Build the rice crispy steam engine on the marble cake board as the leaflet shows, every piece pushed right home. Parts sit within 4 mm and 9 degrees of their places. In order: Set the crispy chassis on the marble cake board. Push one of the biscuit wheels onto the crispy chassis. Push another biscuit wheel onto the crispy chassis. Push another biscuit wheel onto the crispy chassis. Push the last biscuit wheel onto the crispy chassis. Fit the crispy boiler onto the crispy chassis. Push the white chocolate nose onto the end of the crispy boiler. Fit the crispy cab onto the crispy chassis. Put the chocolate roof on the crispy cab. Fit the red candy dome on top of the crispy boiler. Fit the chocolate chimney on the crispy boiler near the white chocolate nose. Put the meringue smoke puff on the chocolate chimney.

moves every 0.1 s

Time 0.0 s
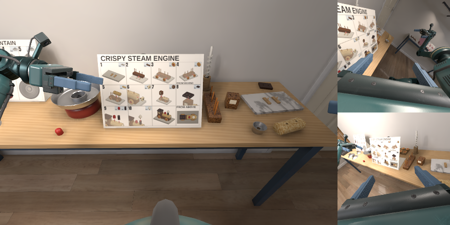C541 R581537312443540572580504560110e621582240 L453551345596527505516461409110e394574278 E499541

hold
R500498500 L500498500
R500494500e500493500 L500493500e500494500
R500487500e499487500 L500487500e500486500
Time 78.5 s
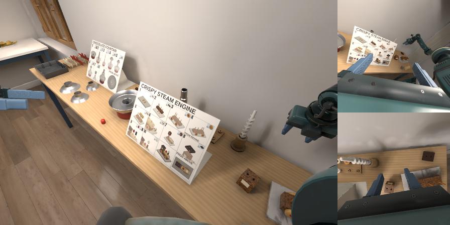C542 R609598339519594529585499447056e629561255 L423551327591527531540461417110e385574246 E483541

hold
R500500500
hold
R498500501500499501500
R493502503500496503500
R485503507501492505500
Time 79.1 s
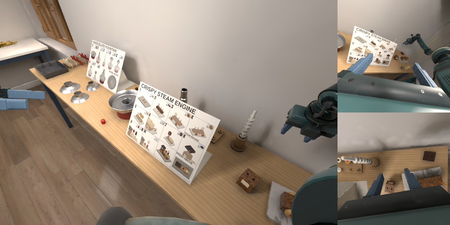C542 R608598340516594529586501449056e629561256 L423551327591527531540461417110e385574246 E483541

R476503509503487507500
R468502512504483510500
R459501514506480512500
R452498516508477514500
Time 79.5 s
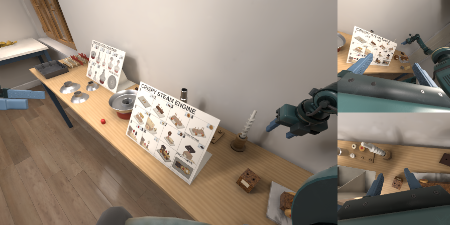C542 R595599344496593536594515470056e628563257 L423551327591527531540461417110e385574246 E483541

R445493516511474516500
R439487517514473518500e498504508
R435479516517473520500e497504509
R435471516521474521500e496506510
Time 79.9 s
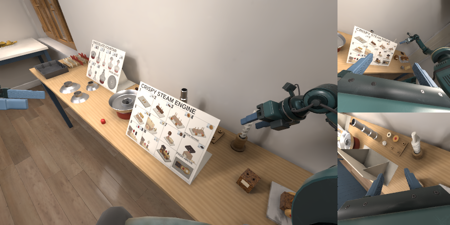C542 R570594351460580544591540512056e627564261 L423551327591527531540461417110e385574246 E483541

R435462516525476523500e495508510
R441455515527480524500e495507511
R448447515529485524500e495507512
R457443516530491523500e495507513
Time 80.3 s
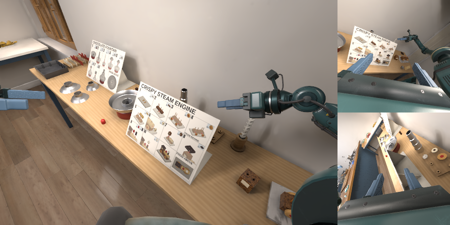C542 R545576357425542550566553554056e625566266 L423551327591527531540461417110e385574246 E483541

R467441518530497522500e494507514
R480442521529503521500e493506514
R491447525526510519500e493505514
R502456528521516515500e493505514
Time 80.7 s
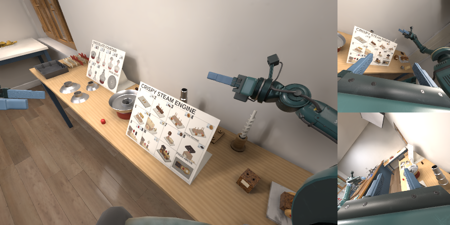C542 R536552366421496561553544573056e623568272 L423551327591527531540461417110e385574246 E483541

R510466530516520512500e493504514
R516477531512523508500e494502515
R520490532506526503500e495501514
R522503530500526498500e495500514
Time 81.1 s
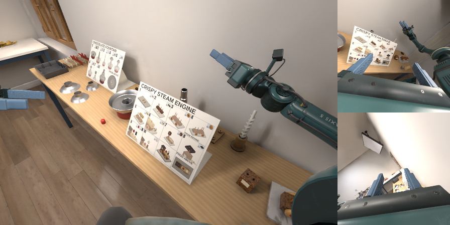C542 R542542379445476580570539560056e621568279 L423551327591527531540461417110e385574246 E483541

R523513527496525494500e495499513
R522522523492523491500e496498512
R520528518488521488500e496497511
R518532513486518486500e496496511
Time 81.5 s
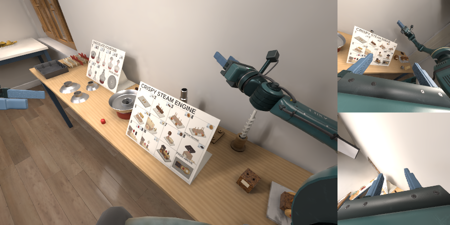C542 R550549388470487595588535532056e619568284 L423551327591527531540461417110e385574246 E483541

R515533507485514485500e496496510
R513534503484512485500e497496509
R511531500485509486500e497496508
R509528498486507487500e498497507
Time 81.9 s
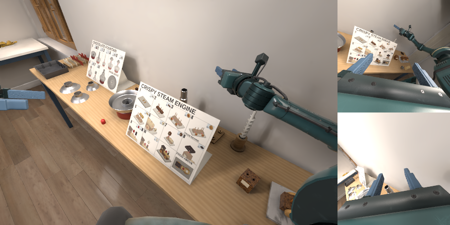C542 R556564391492516598598516506056e617566288 L423551327591527531540461417110e385574246 E483541

R508525496487505488500e498497506
R506519495489503490500e499497505
R504514496492502493500
R502509497494501496500
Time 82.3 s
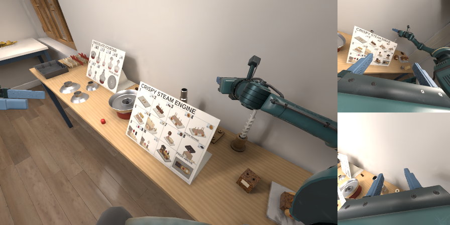C542 R559573389501532595600502499056e617565290 L423551327591527531540461417110e385574246 E483541

R501504499
R501501500499500499500
hold
R500500500
